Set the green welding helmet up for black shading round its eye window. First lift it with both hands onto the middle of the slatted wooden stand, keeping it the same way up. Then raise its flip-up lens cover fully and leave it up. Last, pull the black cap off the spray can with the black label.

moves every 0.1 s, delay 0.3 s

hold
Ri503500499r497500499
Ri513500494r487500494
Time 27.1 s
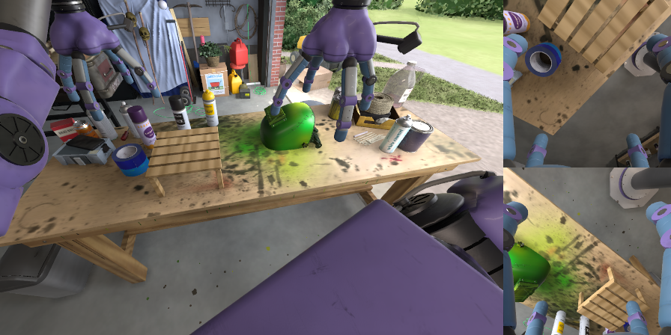C546 R541555355500600500401500489195t500390679i609500679m500609679r391500679 L404560379500600500599500511196t500610679i610500679m500390679r390500679

Ri523500489r477500489
Ri526500486r474500486
Ri521500486r479500486
Ri514500489r486500489
Ri509500492r491500492
hold
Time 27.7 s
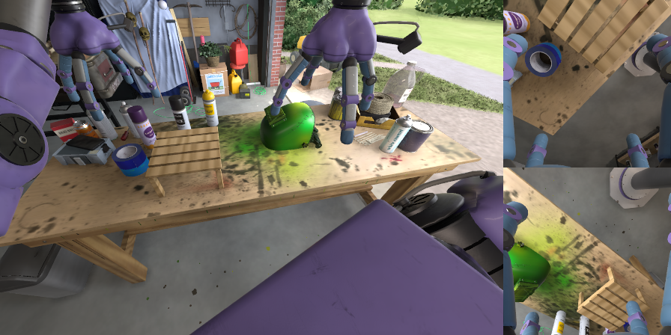C546 R541555355500600500401500489195t500390679i635500667m500609679r365500667 L404560379500600500599500511196t500610679i610500679m500390679r390500679

hold
Li503500499r497500499
Li513500495r487500495
Li523500489r477500489
Li529500483r471500483
Li523500484r477500484
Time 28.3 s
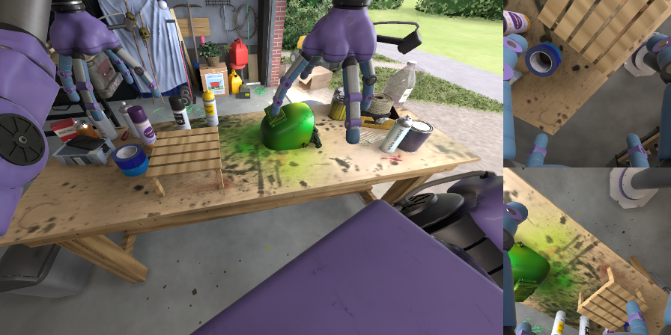C546 R541555355500600500401500489195t500390679i646500657m500609679r354500657 L404560379500600500599500511196t500610679i610500679m500390679r390500679

Li513500490r487500490
Li506500495r494500495
Li504500496r496500496
Rt500501500m500499500 Lt500499500m500501500
R496501506500497503500t500512500m500488500 L500503501501500499500t500488500i502500498m500512500r498500498
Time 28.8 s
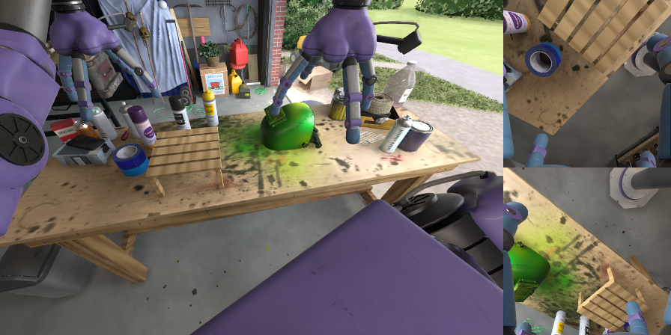C546 R541555355500600500401500489195t500390679i646500657m500609679r354500657 L404560379500600500599500511196t500610679i642500661m500390679r358500661

R489502517501492509500t500512500 L499506503502500497500m500512500
R481504531503486516500t500510500m500489500 L497512505503499494500t500490500m500511500
R475505542505482522500t500506500m500490500 L496516507503499492500t500494500m500511500
R471505549508481526500t500505500m500491500 L496518507504499491500t500495500m500511500
R470505554510483528500t500505500m500496500 L496518507505499491500t500495500m500511500
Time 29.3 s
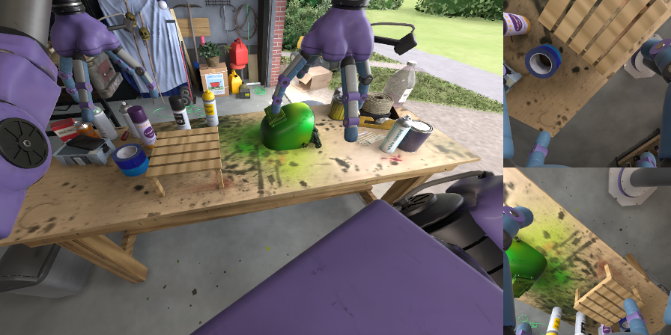C546 R539555358495600500401495484179t500400679i646500657m500599679r354500657 L404561380502600501599498511180t500600679i643500660m500400679r357500660

R472506555512486528500t500504500m500501500 L495518506505499491500t500493500m500511500
R474506555513489527500t500505501i497500503m500487501r503500503 L494517505505499491500t500492500m500511500
R477505552513492524500t500501500i500500501m500498500r500500501 L495516504504499492500t500492500m500511500
R480505546512496520500t500501500m500501500 L495514502504499493500t500492500m500511500
R483504541511499518500t500513500i497500503m500485500r503500503 L495511501503499494500t500492500m500512500
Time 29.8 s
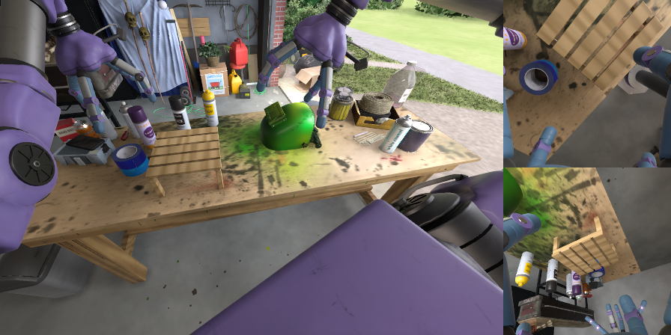C546 R523558382451587505422459452161t500409679i646500657m500590679r354500657 L402569384517598509598482512155t500590679i643500660m500416679r357500660

R485504539510500517500t500500499i500500499m500501499r500500499 L496511501503499494500t500492500m500512500
R487505539510501516500t500507500i499500500m500489500r501500500 L496511501503499494500t500492500m500512500
R488505538511503516500t500494499i504500497m500510499r496500497 L495512500503499494500t500492500m500512500
R488506539511504516500i503500497r497500497 L495511500503499495500t500489500m500512500
R489508544511506517500i503500497r497500497 L494512499503499494500t500489500m500512500
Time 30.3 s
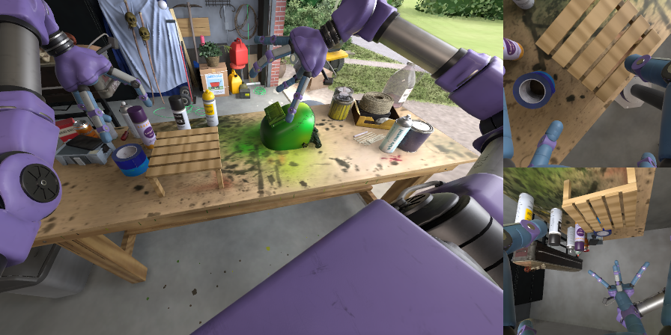C546 R513560406423562514445445437140t500418680i643500660m500578680r357500660 L400576385528595516595470512124t500577679i643500660m500433679r357500660

R487510550512508519500i505500496r495500496 L493514499503499493500t500488500m500506500
R487513553512511520500i503500497r497500497 L493516499503499492500t500488500m500505500
R488514553512514520500i503500497r497500497 L493516497504499492500t500487500
R488516554512517520500i505500496r495500496 L492516496504499492500t500493498i502500498m500512497r498500498
R488517552510519520500i503500497r497500497 L493516496504499491500t500495500i503500497m500501500r497500497
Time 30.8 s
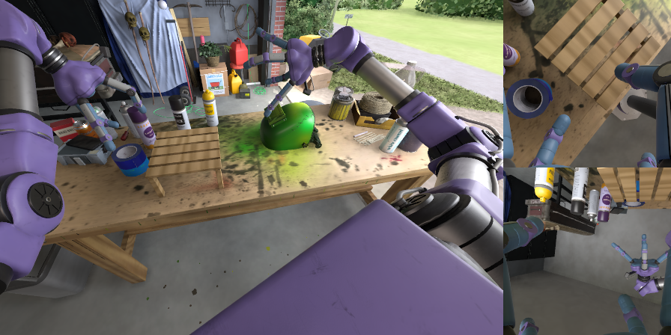C546 R507563428410533529457444429155t500413679i640500663m500587679r360500663 L397582385538590521591459512092t500561679i643500660m500450679r357500660

R489517550509521520500 L493515495503499491500t500498500i504500496m500498500r496500496
R489517548508523519500i505500496r495500496 L493516495503499492500
R487518545506525519500i505500496r495500496 L493516494503498492500
R486516539504527518500r492500493 L495515494504499491500
R487514533502527517500i504500496r496500496 L495515493503499491500
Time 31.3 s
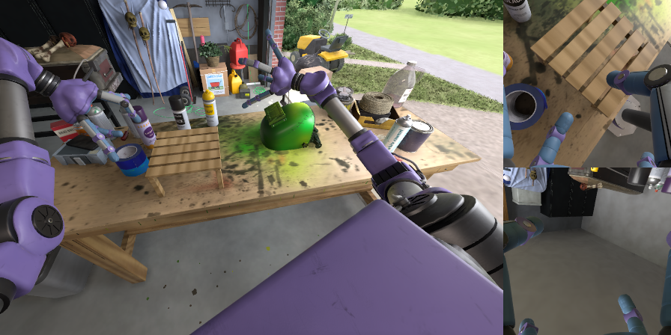C546 R501569456417494556457442430155t500413679i640500663m500587679r360500663 L394590384550582528583446510074t500549679i643500660m500455678r357500660

R488509526501524516500 L496514494503499492500
R490505517500519513500 L497510495502499494500
R493504511499514508500i501500499 L498507497502500496500
R496503508498512506500 L500505498501500497500
R496502507498510506500 L500505498501500497500
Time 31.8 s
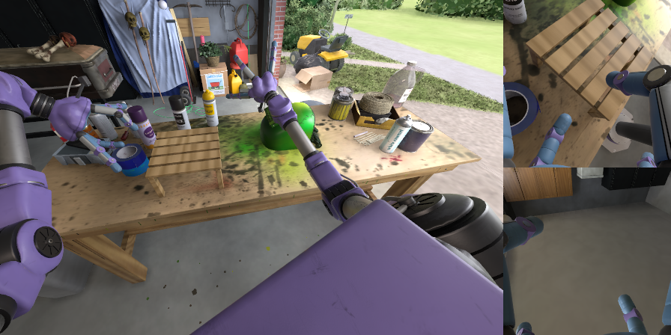C546 R495576475453469583450432446155t500412679i645500658m500588679r354500658 L392598381560572534574434508077t500548679i643500660m500452679r357500660

R495501506499510506500 L499505497501500497500
R495501506499510506500 L498506497501499496500
R493498506497516509500 L499509497502499495500
R491498506494523513500 L499512495503499492500
R490496502492528515500 L499515494504499491500
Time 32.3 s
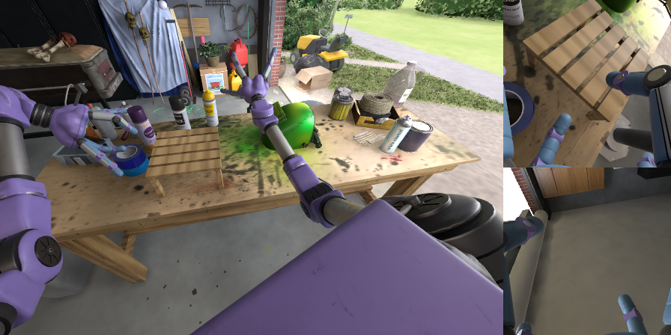C546 R493577480475466591449425458155t500412679i646500657m500588679r354500657 L391601379565568536570429507077t500548679i643500660m500452679r357500660

R493496498489530514500 L499516494504499490500
R499498495485530512500 L501516495504498490500
R504501493481529510500 L501516495504498490500
R511507492477527507500 L501516496504498491500
R516512491473524505500 L501515497504497491500
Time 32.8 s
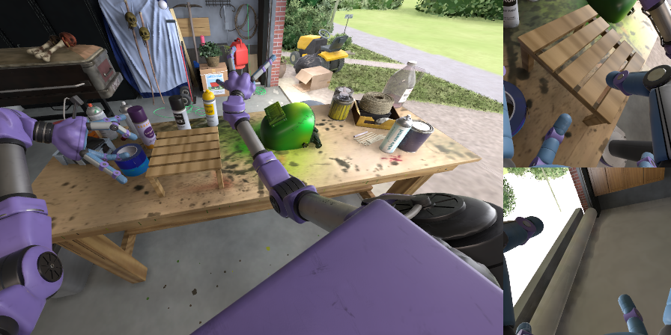C546 R491576482518476595454412486155t500412679i646500657m500588679r354500657 L391606377572556540560420504077t500548679i643500660m500452679r357500660

R522518491470520503500 L502516497504497491500
R527521491468517501500 L503516497505497491500
R532525491467514501500 L502517498505496491500
R534527490466511501500 L502517499504495491500
R536528488465508502500 L502517499504495492500
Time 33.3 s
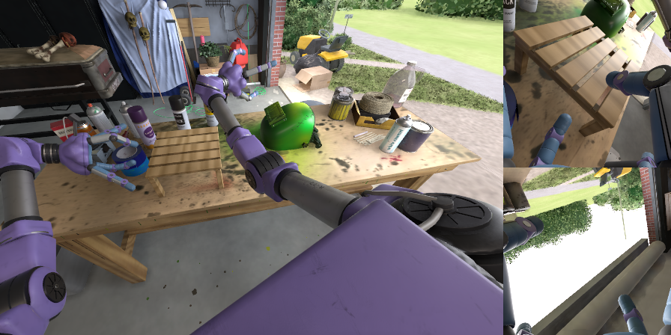C546 R498582477558515580468414540155t500412679i646500657m500588679r354500657 L392614375578541547546411500077t500548679i643500660m500452679r357500660

R537529487465505503500 L502517500504495492500
R538529485465503505500 L501519500505494492500
R537529482465501507500 L501520500504493493500
R532524482469500508500 L501518499504494494500
R525519485476500507500 L501513500503495496500
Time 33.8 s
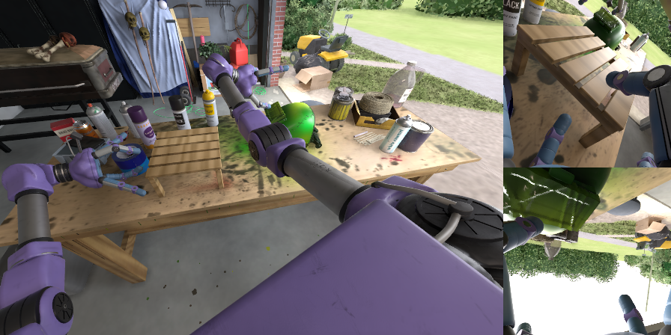C546 R515598471569554548478452585155t500412679i646500657m500588679r354500657 L393622375579525556532405496077t500548679i643500660m500452679r357500660

R516512490485500505500 L500509500502496497500
hold
hold
hold
hold
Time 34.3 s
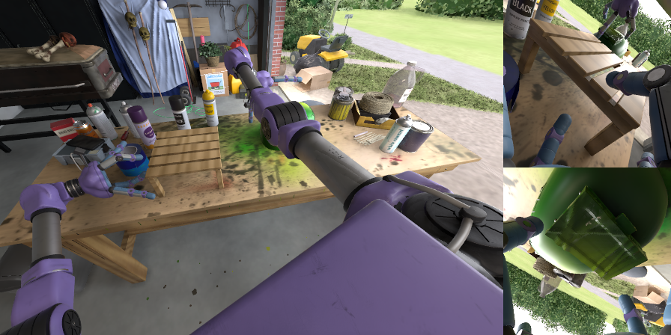C546 R529610462563576518480494598155t500412679i646500657m500588679r354500657 L394630375575514565524403493077t500548679i643500660m500452679r357500660

R503506501 L506500503
R505512501 L512500506
R506517501499501500500 L518500508
R505518501 L519500508
R504516501 L518501507
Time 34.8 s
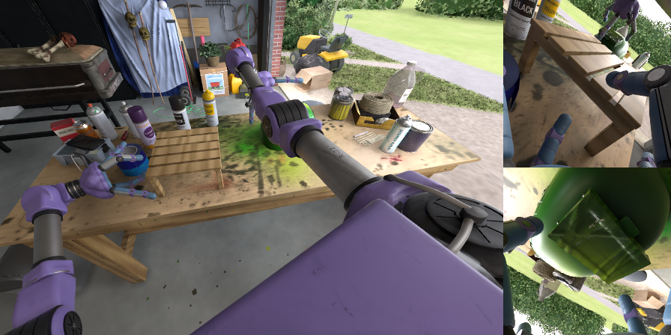C546 R529611462562576517480495598155t500412679i646500657m500588679r354500657 L394630376575514565524403493077t500548679i643500660m500452679r357500660

R505517501 L515500507
R504513501 L512500506
R502510500 L509499505
L505500502
hold
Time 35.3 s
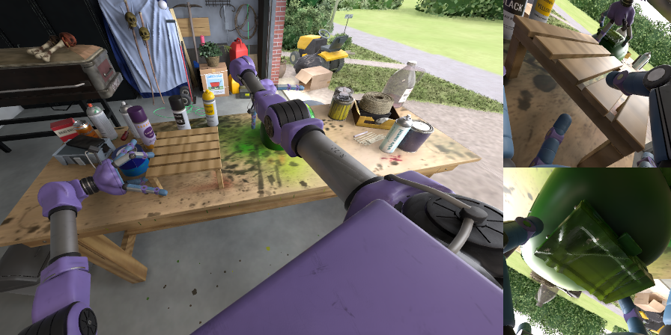C546 R532620462562577515481496598155t500412679i646500657m500588679r354500657 L403630380575514565524403493077t500548679i643500660m500452679r357500660

hold
hold
Rt500506500m500494500 Lt500495500i503500497m500505500r497500497
Rt500512500m500488500
Rm500488500 Lt500495500
R500501501t500509500m500488500 Lt500495500m500505500
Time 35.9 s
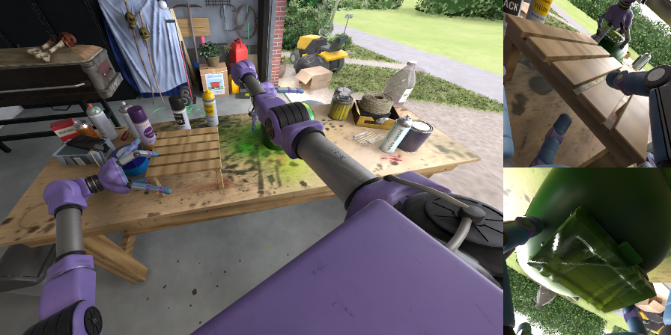C546 R533622462562577515481496598155t500412679i646500657m500588679r354500657 L406630381575514565524403493076t500548679i643500660m500452679r357500660

Rt500506500m500495500 Lt500495500m500505500
Rt500507500m500501500 Lt500495500m500505500
Rt500509500 Lt500495500m500505500
Rt500511500 Lt500495500m500505500
Rt500511500 Lt500495500m500505500
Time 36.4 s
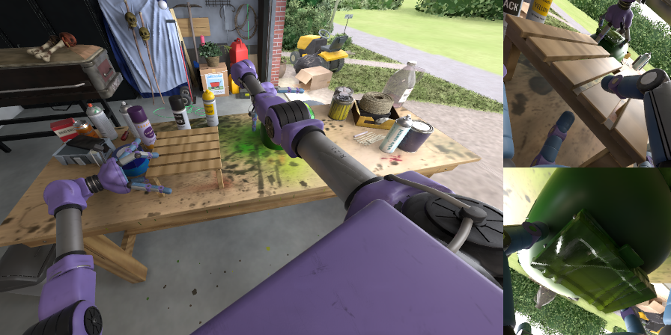C546 R533622462562577515481496598136t500421678i646500657m500577679r354500657 L406630381575514565524403493060t500539679i642500661m500460679r358500661

Rt500511499i497500503m500481499r503500503 Lt500495500m500505500
Rt500523497i493500506m500461495r507500506 Lt500495500m500505500
Rt500533493i492500506m500446488r508500506 Lt500495500m500505500
Ri492500506m500451488r508500506 Lt500495500m500505500
Rt500536491i492500506m499449486r508500506 Lt500495500m500505500
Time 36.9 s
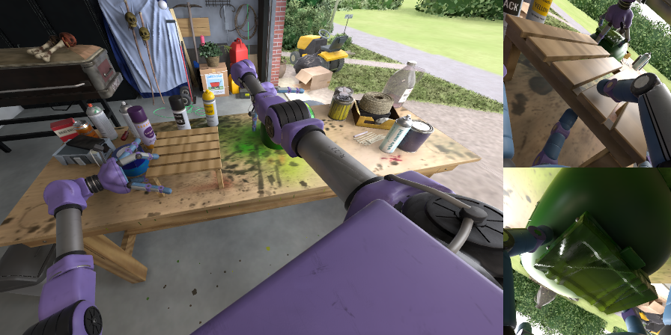C546 R533622462563577515481496598132t500428678i645500658m500579679r355500658 L406630381575514565524403493045t500531679i642500661m500467679r358500661

Ri492500505r508500505 Lt500500499m500505500
Rt500535492i492500505r508500505 Lt500501499m500505500
Ri492500505r508500505 Lt500497499m500502499
Ri492500505r508500505 Lt500485494i502500498m500516491r498500498
Ri492500505r508500505 Lt500474486i498500501m500530480r502500501
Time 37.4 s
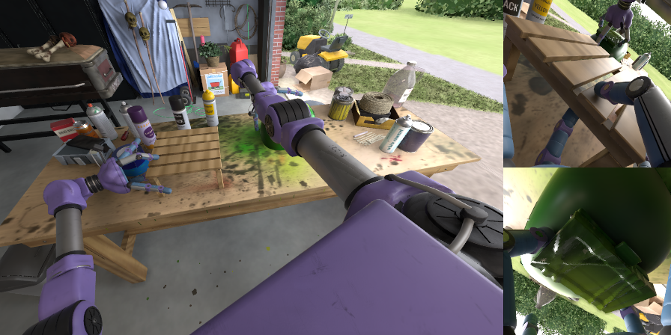C546 R533622462563577514481497598125t500430678i631500668m501575679r368500668 L406630381575514565524403493035t500528679i642500661m500474679r358500661

Ri491500504r509500504 Lt500468480i495500504m500540471r505500504
Ri493500503r508500504 L499501500i494500505r506500505
L495501500500501501500i495500504r505500503
L490501500500502501500t500471482i496500503r504500502
Ri498500501 L485501500499502501500r503500502
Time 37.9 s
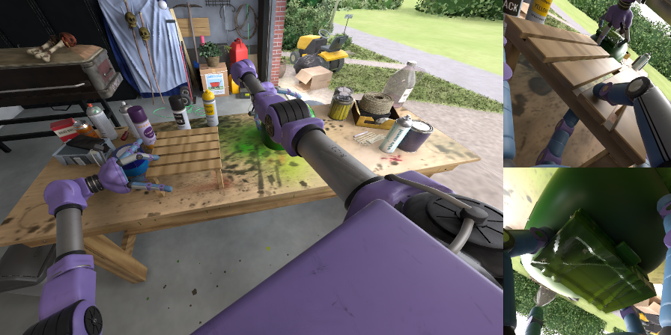C546 R533622462562577514481497598125t500430678i619500675m501575679r381500675 L406630381575513565523403493030t500525678i635500667m499476678r365500667

L482501500499503500500i498500501r508500505
L481501500500503500500
L481501500500503501500i499500500m501540472r505500503
L484501499i496500502r503500501
L487501500499501501500i494500503r502500501
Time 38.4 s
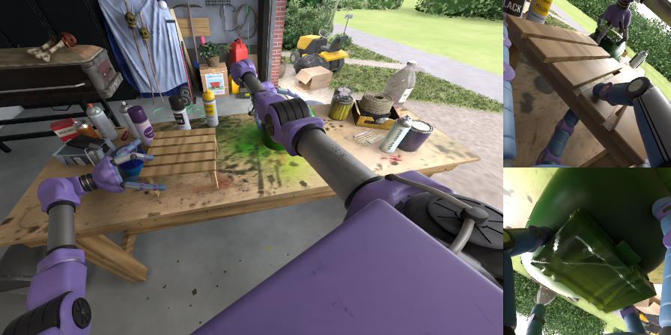C546 R533622461563577514481497598125t500429679i616500677m501574679r384500677 L400630381578513562523403492029t500525678i629500671m499476678r373500672

L493501500i493500504r503500501
Li494500503r504500502
Li494500503
Lr504500501
Li496500502r503500501
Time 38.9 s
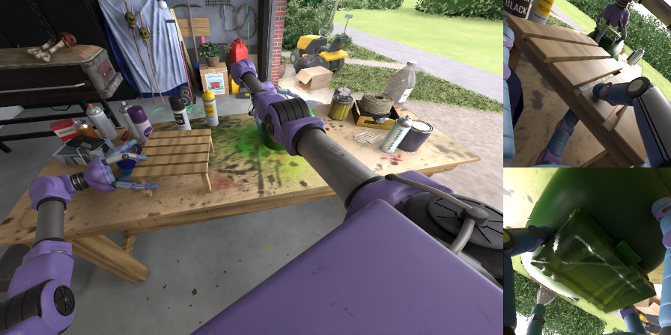C546 R533622461563577514481498598125t500429679i616500677m501574679r384500677 L394630381579513559523403491029t500525678i623500674m499476678r379500675

R497503502503498500500 Lt500484492i499500500m501522488r501500500
R492503501503494500500 Lt500501500i502500499m500501500r497500499
R487503499502490501500 Lt500502500m500498500
R483503497502485501500m498450487 Lt500504500m500496500
R480503494503482500500 Lt500509499i508500496m500489499r492500496
R479502491503480500500 Lt500523499i517500490m501477500r484500490
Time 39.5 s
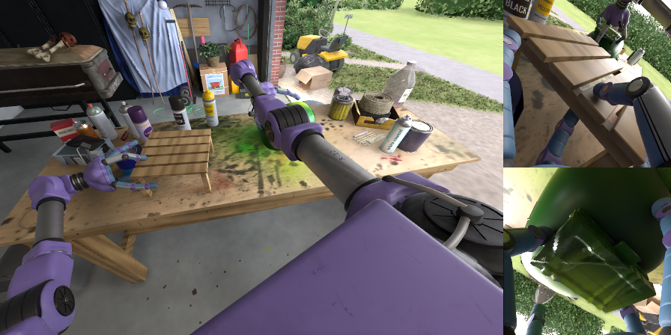C546 R532622461562576516478498597125t500429679i616500677m501574679r384500677 L394630381579514560523403492031t500526679i618500676m499475679r383500676

R479502489503479501500 Lt500531500i516500490m501468501r484500490
R482502488503478501500 Lt500535500i514500490m501463501r484500489
R484502488502478502500 Lt500535500i510500492m500462500r488500491
R486502488502478502500 Lt500531500i508500493m500461500r492500493
R488502487502477502500 Lt500537500i506500495m500461499
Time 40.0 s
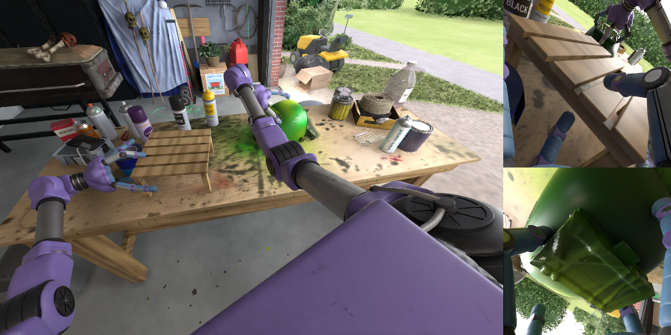C546 R522622458554577534449498586125t500429679i615500677m500573679r384500677 L394630381579514560523403492076t500550679i634500668m500454679r367500668

R490502487502477502500 Lt500524501m500472499r496500496
R492502487502477502500 Lt500515500r495500496
R494502487502477503500 L496500499t500505499
R495502486502477503500 L490501496m500495499r496500496
R496502487501477503500 L482500494m500494498r499500499
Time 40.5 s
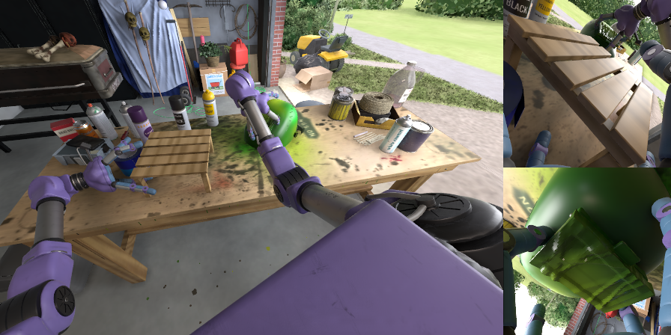C546 R515622452537577552420498560125t500429679i615500677m499573679r384500677 L394630381579514560523403492190t500605680i646500658m500396679r359500662

R496502487501477503500 L477499492m500493498
R499502487501477503500 L477489492m500493497
R500502487500477503500 L482475493m500493497
R501502487500477503500 L489461496m500498499
R501502487500477503500m501451487 L496453499500501500500m500502500
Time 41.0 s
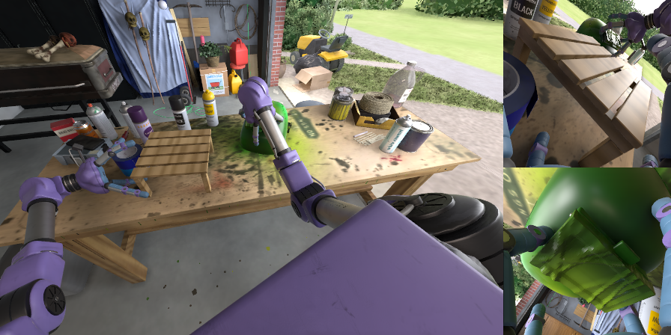C546 R512622446514577563403498524125t500429679i615500677m500573679r384500677 L388629378579514560523403492196t500610679i646500658m500393680r354500658

R502502487500476504500 L504450502500503499500m500503501
R503502487499476504500 L510450504499505498500
R503502487499476503500 L520455506498507496500
R503502487499476503500 L527461509497509495500
R504502488498476503500 L535473511497510495500
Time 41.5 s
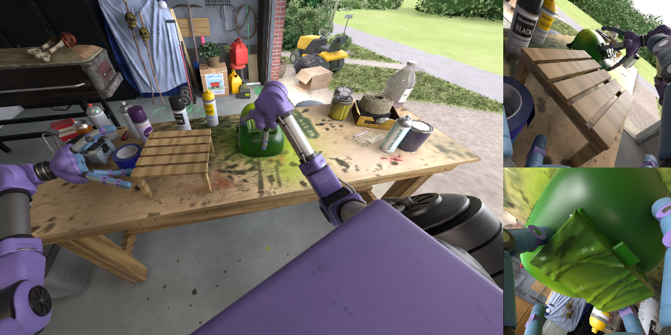C546 R512622439489576564401498485125t500429679i615500677m499573679r384500677 L383610377580514559523403492196t500610679i646500658m500390678r354500658

R505502488498477503500 L540485513497509496500
R505502488498477503500 L543496513498507496500
R505502487498476503500 L544499513498506497500
R505502487498476503500 L545501513498506497500
R505502487498476503500m503451487 L544501513498506497500
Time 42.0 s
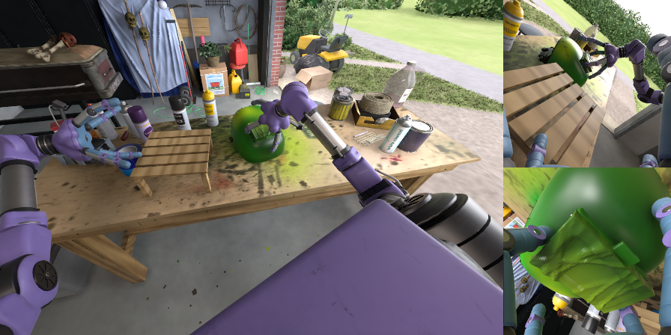C546 R513622432466577554415499448125t500429679i615500677m499573679r384500677 L398593381588511546515401494196t500610679i646500658m500390679r354500658

R505502487497476502500 L544501513498506497500
R505502486497477502500 L543501513498506497500
R504502485497477502500 L544501513498506497500
R504502484497477502500 L544501513498506497500
R502502484497477501500 L544500513498506498500
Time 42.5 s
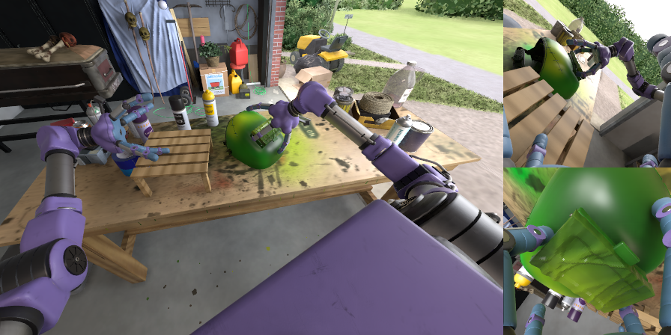C546 R515622424447577536442498418125t500429679i615500677m500573679r384500677 L421593387593507536509400497196t500610679i646500658m500390679r354500658

R501502483498479501500 L543501513498505498500
R500502483498481501500 L539501511498504498500
R500502483497483501500 L532503509
R499502482497485500500 L527503508
R498503481498487500500m499451487 L525503508500500500500
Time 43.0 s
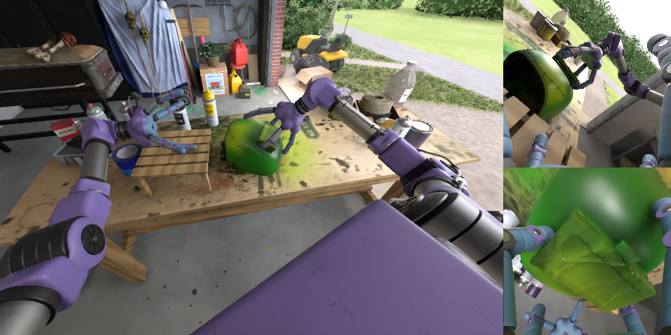C546 R516622415437577513477498403125t500428679i615500677m501573679r384500677 L444593394597503525503400499196t500610679i646500658m500390679r354500658

R497503482498489500500 L524503507
R496502484497491500500 L523503507
R496502486497493500500 L520504506
R497502488497495500500 L517503505500500500500
R499502492 L510502503
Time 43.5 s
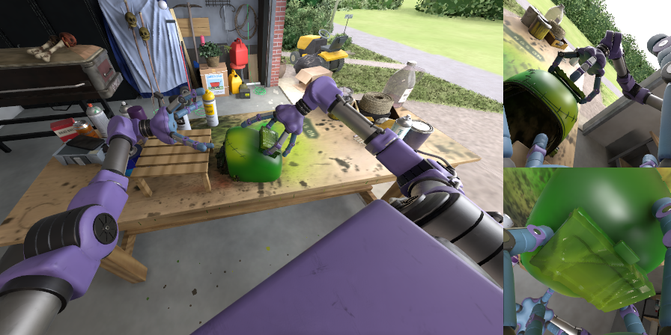C546 R515622406436576498501498400125t500428679i615500677m500573679r384500677 L460594398597502523502400500196t500610679i646500658m500390679r354500658

L503501502
L500500501
hold
hold
L503502503500499499500
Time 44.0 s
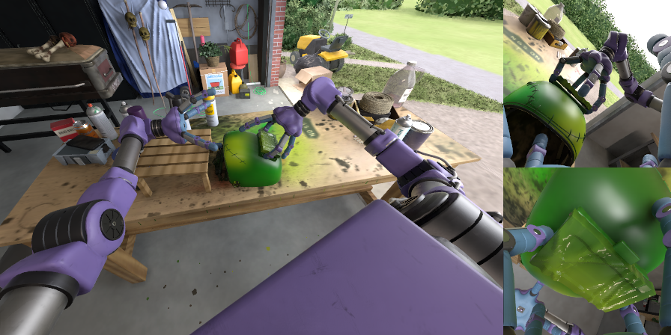C546 R513622402436576493507497400125t500428679i615500677m501573679r384500677 L467595400597502523502400501196t500610679i646500658m500390679r354500658

L507504506500498498500
L512504505
L516504503500500500500
L517502502500501500500
L515501501
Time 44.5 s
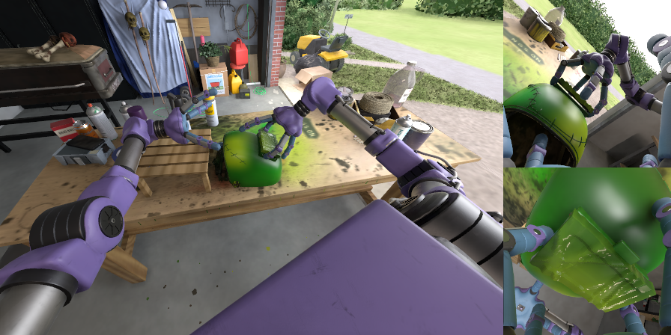C546 R513622402436576493507497400125t500428679i615500677m501573679r384500677 L468596401597500524500400500196t500610679i646500658m500390679r354500658

L510497500500501500500
L506493500
R502500499m498451487 L503488501500501500500
R503497500 L503486501501502500500m500505502
R505491500 L503483501501502499500m500508503
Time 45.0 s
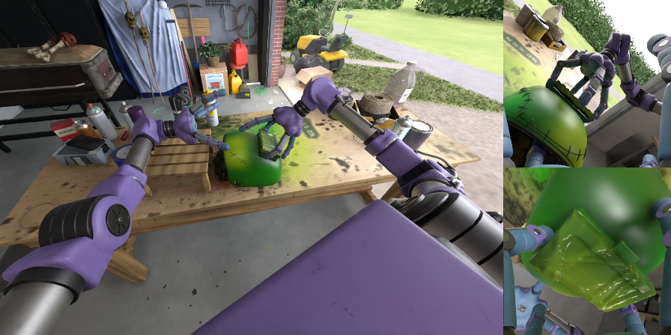C546 R513622402436576493507497400125t500428679i615500677m501573679r384500677 L476596402597500523500400501196t500610679i646500658m500388678r354500658

R505486500 L502481500501501498500m500510504
R506478500 L501478499501501497500m500511504
R507471501 L500472499501502496500m500510504
R507464501t500537490m500451487 L499466499501502494500m500510504
R505460501 L498460500501502493500m500509504
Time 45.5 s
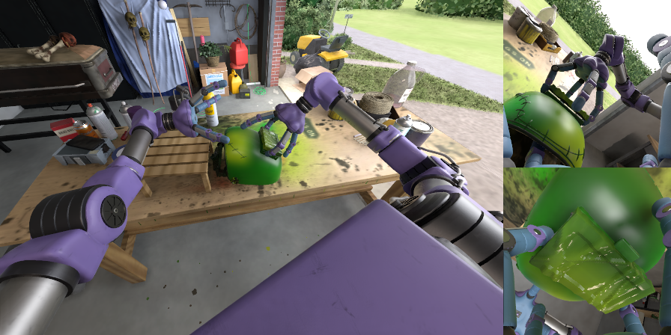C546 R515618402436576492508496400125t500429679i615500677m499573679r384500677 L477588402598498520498400500196t500610679i646500658m500386677r354500658

R503457500 L497458499501502494500
R502456500 L497455499501502495500m500508503
R500457500 L498455499
R498459500 L498456500500501498500
R496466499 L498463499
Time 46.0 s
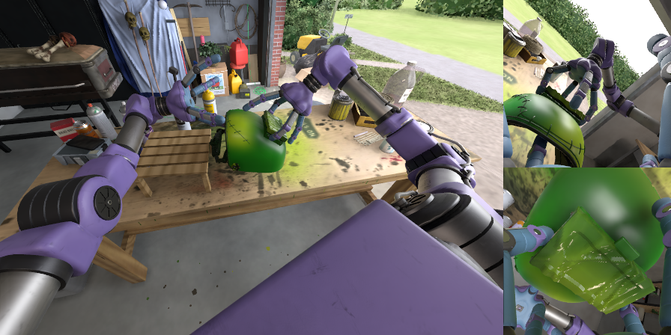C546 R518598402436576491508495400124t500429679i615500677m500573679r384500677 L476569402598489517489401498196t500610679i646500658m500390679r354500658

R495474499 L498470499
R496486499 L499484499
R498495500 L500493500m499507502
hold
Lm498507502
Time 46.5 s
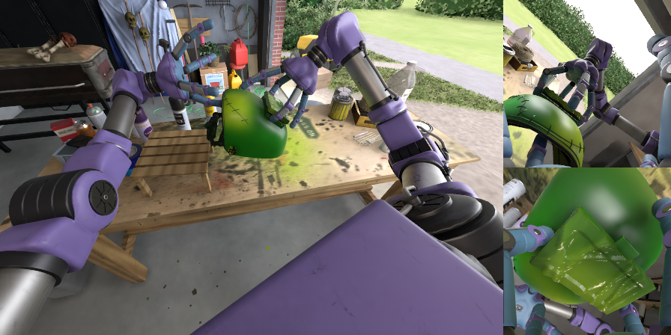C546 R516580402436576492508495400124t500429679i615500677m500573679r384500677 L475550401598487516487401498196t500610679i646500658m501391679r354500658

hold
hold
R489500499 L489499499500499499500m498506502
R476500498 L476499498500496499500
R461500497 L461500497500494499500
R453500496 L454500495500492499500
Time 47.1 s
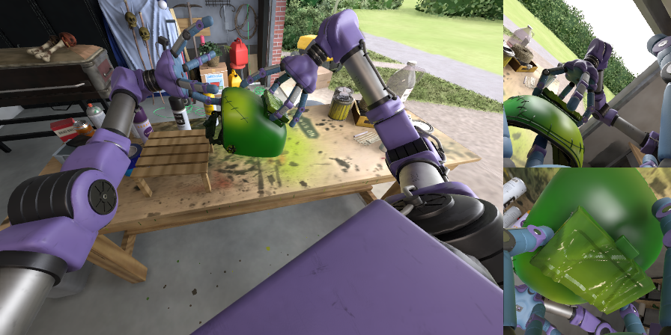C546 R516580402436576491508495400124t500429679i615500677m500573679r384500677 L475550401598487516487401498196t500610679i646500658m500391679r354500658

R449500495 L450499494500491500500
R447500495 L449500494500491499500m500507502
R448500496 L449499495501492499500m501507503
R449500496 L450499495501492499500
R449500495m501451488 L450499495500491499500
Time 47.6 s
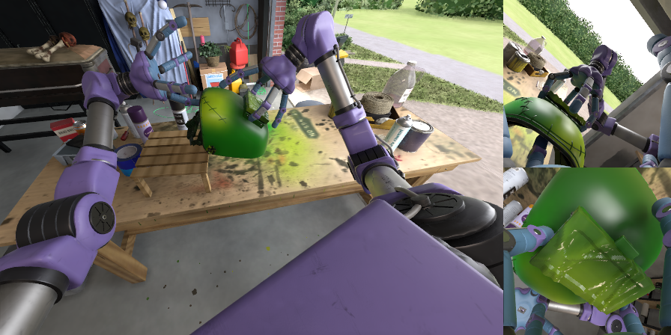C546 R497580400436576491508495400124t500429679i615500677m499573679r384500677 L456550400595487527488401497196t500610679i646500658m499390679r354500658

R449500495 L450500495500491499500m502508503
R448500496 L450499496500491500500
R448500496 L450500496501491500500
R449500495m503451487 L450499495501491499500
R451501495 L451500495501491499500m503508502
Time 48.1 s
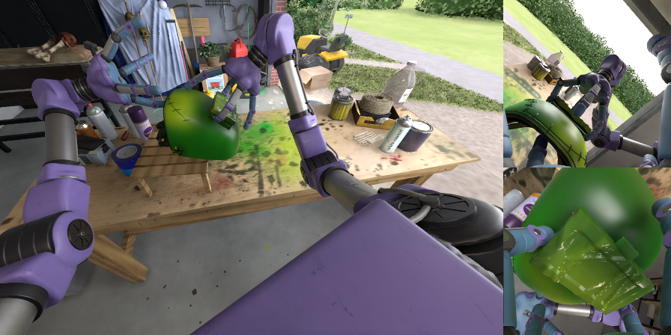C546 R470580398436576491507495400124t500429679i615500677m499573679r384500677 L429550398590487541488401495196t500610679i646500658m499390679r354500658

R457504496 L457503496501492499500
R466508497 L467507497501494500500
R481512498 L482511499501496500500m504507502
R494514499501499500500 L494512500
R501512500 L501511501
